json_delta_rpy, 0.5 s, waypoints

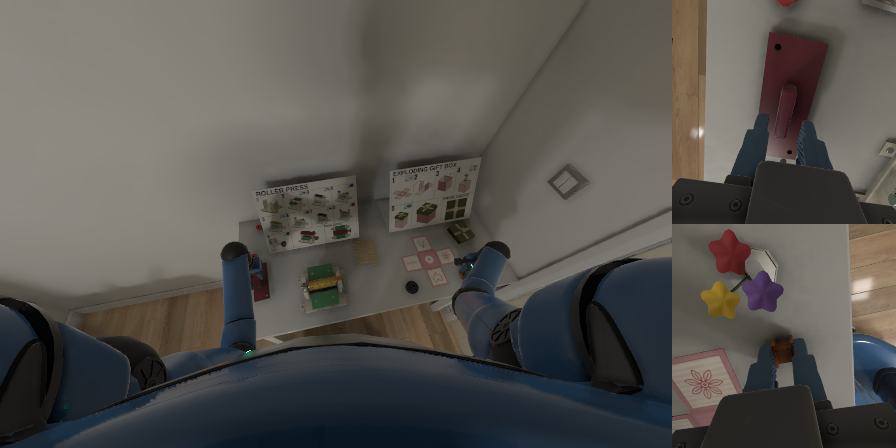R 388 -570 23, 0 -1 -100, -99 -10 0, 20. L 418 297 68, 0 0 -100, 19 -98 0, 30. Base. Camera 99 -4 941, 53 -3 -85, -6 -100 0

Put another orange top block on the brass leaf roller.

{"right": {"position": {"x": 1.9, "y": 29.9, "z": 60.0}, "grip": 0.00}, "left": {"position": {"x": 0.9, "y": -0.9, "z": 0.8}}, "base": {"forward": 0.0, "left": -0.3, "turn_left": 0.0}}
